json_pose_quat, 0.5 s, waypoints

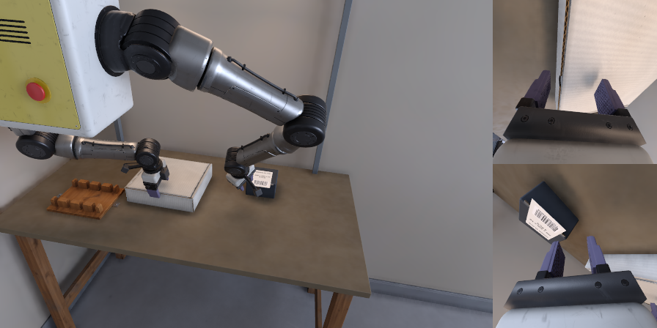R 386 -380 117, 56 -9 -83, -67 54 -51, 40. L 324 -71 88, 26 -1 -96, 96 -3 26, 75. Base. Camera -574 -512 792, 84 11 -53, 16 -99 5
{"right": {"position": [0.386, -0.380, 0.117], "rotation": [0.236, -0.444, 0.846, -0.177], "gripper": 0.040}, "left": {"position": [0.324, -0.071, 0.088], "rotation": [0.097, 0.711, 0.690, 0.092], "gripper": 0.075}, "base": [0.000, 0.000, 0.000]}

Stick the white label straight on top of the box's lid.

{"right": {"position": [0.382, -0.411, 0.117], "rotation": [0.297, -0.543, 0.736, -0.275]}, "left": {"position": [0.316, -0.071, 0.139], "rotation": [0.098, 0.708, 0.693, 0.092]}}
